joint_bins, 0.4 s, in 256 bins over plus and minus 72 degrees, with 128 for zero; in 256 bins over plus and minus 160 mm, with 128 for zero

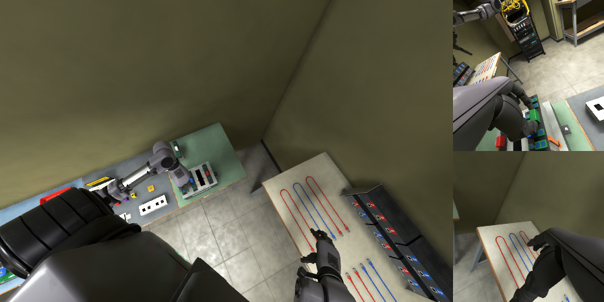R joints -38 22 142 6 -65 18, 283 -312 1120, 0 0 -100, 100 0 0, 96, tips 15 -12 123, 26 105 124, 5 106 125, -16 106 122, -40 102 103. L joints -29 33 127 62 -97 -84, 180 296 1033, -8 10 -99, 32 95 7, 9, tips 14 -29 124, 22 -62 125, 5 -45 63, -12 -43 56, -28 -40 51. Torso joints 722. Base. Camera 206 32 1809, 30 21 -93, 57 -82 0

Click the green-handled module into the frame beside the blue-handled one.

128 128 128 128 128 128 255 128 128 128 128 128 128 128 128 128 128 128 128 128 128 128 134 126 112 133 129 117 0 131 107 117 126 148 116 128 128 128 128 128 128 128 128 128 128 128 128 128
